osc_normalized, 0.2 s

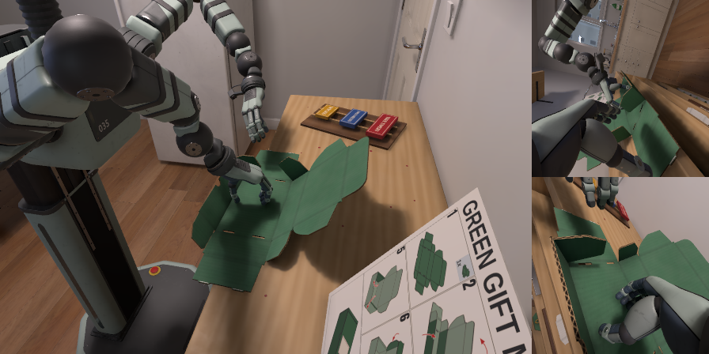R 429 -13 895, -1 2 -100, 93 38 0, 44, tips 13 11 104, 17 67 105, 3 68 105, -10 68 102. L 413 177 953, 43 -26 -87, 6 96 -26, 81, tips 13 10 103, 18 -89 104, 3 -89 105, -11 -90 102. Base. Camera 611 -583 1399, -19 78 -60, 98 22 -4

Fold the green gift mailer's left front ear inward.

[0.000, 0.003, 0.000, 0.000, 0.000, 0.000, -0.30, 0.000, 0.000, 0.000, 0.000, 0.000, 0.000, 0.000, 0.000, 0.000, 0.000, 0.000, 0.000, -0.040, 0.039, -0.073, -0.203, -0.053, 0.052, -1.00, 0.000, 0.000, 0.000, 0.000, 0.000, 0.000, 0.000, 0.000, 0.000, 0.000, 0.000, 0.000, 0.000, 0.000, 0.000]
